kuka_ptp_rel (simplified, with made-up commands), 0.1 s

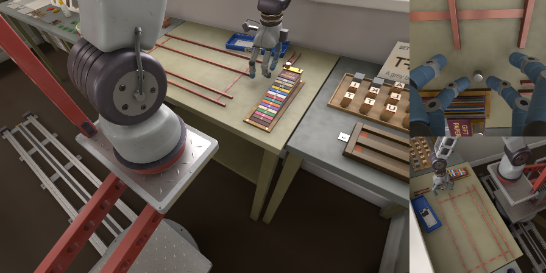R joints 9 30 123 0 26 -9, 750 -73 810, 1 0 -100, 100 0 1, 82, tips 18 -49 147, 18 50 147, -18 20 147, -18 -20 146. Torso joints 351. Base. Camera 175 -313 1225, 43 44 -78, 60 -79 -11

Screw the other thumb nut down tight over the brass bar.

PTP_REL {A1 -0.07, A2 0.50, A3 -0.06, A4 -0.01, A5 -0.44, A6 0.07}
GRIP(82.8)
